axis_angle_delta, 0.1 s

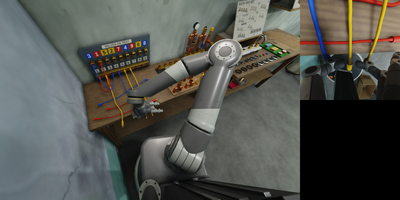R 364 144 -19, 12 -14 -98, 26 -95 17, 27, tips 0 -26 158, 30 123 159, 0 24 160, -30 122 159. Base. Camera 11 148 692, 56 -6 -83, -11 -99 0

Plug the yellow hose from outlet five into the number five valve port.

position: 0.0 0.0 0.0; rotation: -0.58 -0.33 -0.75 0.1; gripper: 2.7; thumb: 0.0 0.0 0.0; index: 0.0 0.3 -0.3; middle: 0.0 0.0 0.0; ring: 0.0 0.4 -0.3
base: 0.0 0.0 0.0
